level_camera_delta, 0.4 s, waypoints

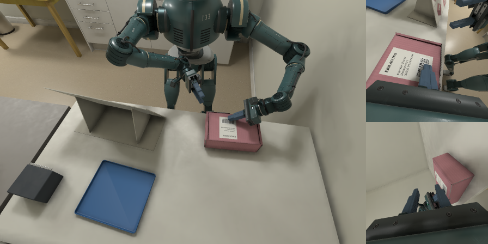R 74 587 515, 42 18 -89, 2 98 20, 40. L 211 650 448, -77 63 8, 11 1 99, 0. Base. Camera 738, -1 83 55, 100 1 0

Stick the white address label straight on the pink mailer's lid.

R500501499500500500500 L499489480501500499500 B500500500
